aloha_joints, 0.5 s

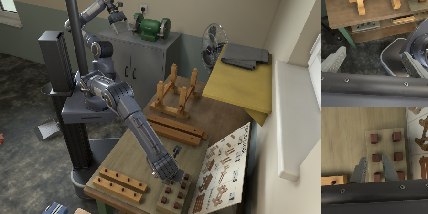R joints 57 51 -5 44 18 83 -126, 411 -632 120, 22 42 -88, 88 -47 0, 30. L joints -45 -66 -31 112 -31 98 -39, 190 380 376, 43 -43 -79, -71 -70 0, 110. Torso joints 564. Base. Camera 265 -1164 928, 11 77 -62, 99 -10 5
[-0.784, -1.152, -0.542, 1.948, -0.546, 1.719, -0.688, 1.00, 0.989, 0.898, -0.085, 0.768, 0.311, 1.446, -2.204, 0.27, 0.564, 0.000, 0.000, 0.000]

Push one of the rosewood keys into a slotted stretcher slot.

[-0.785, -1.152, -0.543, 1.946, -0.547, 1.720, -0.690, 1.00, 0.981, 0.915, -0.088, 0.767, 0.305, 1.427, -2.198, 0.27, 0.564, 0.000, 0.000, 0.000]
